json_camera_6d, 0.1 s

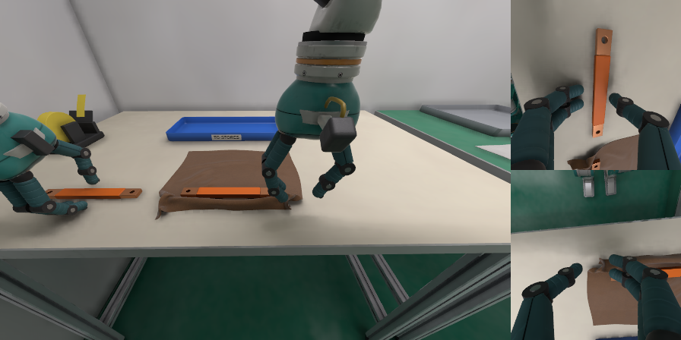R 68 28 256, -1 82 57, -100 -2 2, 38, tips 0 -28 145, 12 27 147, -12 27 147. L -314 38 306, -1 61 79, 0 -79 61, 36, tips 0 28 146, 12 -25 146, -12 -25 146. Base. Head 0 34. Camera 226, 0 -83 -56
{"right": {"position": [0.068, 0.028, 0.256], "rotation": [-0.027, 0.574, -0.818, -1.000, -0.020, 0.019], "gripper": 0.038, "thumb": [0.000, -0.028, 0.145], "index": [0.012, 0.027, 0.147], "middle": [-0.012, 0.027, 0.147]}, "left": {"position": [-0.314, 0.038, 0.306], "rotation": [-1.000, -0.007, -0.011, -0.001, -0.789, 0.614], "gripper": 0.036, "thumb": [0.000, 0.028, 0.146], "index": [0.012, -0.025, 0.146], "middle": [-0.012, -0.025, 0.146]}, "base": [0.000, 0.000, 0.000], "head": [0.001, 0.600]}

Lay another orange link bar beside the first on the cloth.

{"right": {"position": [0.067, 0.027, 0.256], "rotation": [-0.027, 0.575, -0.818, -1.000, -0.020, 0.019], "gripper": 0.038, "thumb": [0.000, -0.028, 0.145], "index": [0.012, 0.027, 0.147], "middle": [-0.012, 0.027, 0.147]}, "left": {"position": [-0.314, 0.041, 0.305], "rotation": [-1.000, -0.008, -0.011, -0.001, -0.787, 0.617], "gripper": 0.044, "thumb": [0.000, 0.028, 0.146], "index": [0.012, -0.033, 0.148], "middle": [-0.012, -0.034, 0.148]}, "base": [0.000, 0.000, 0.000], "head": [0.002, 0.599]}
